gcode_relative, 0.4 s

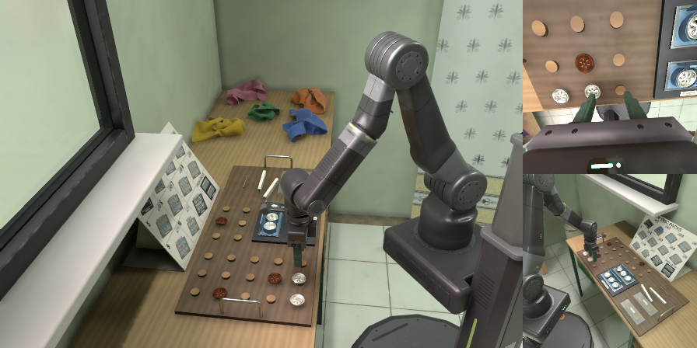R 167 414 72, 1 0 -100, 81 -58 1, 52. Base. Camera -664 884 938, 77 -35 -53, -44 -90 -5

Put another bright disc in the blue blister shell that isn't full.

G91 G1 X-29.2 Y17.2 Z-16.1
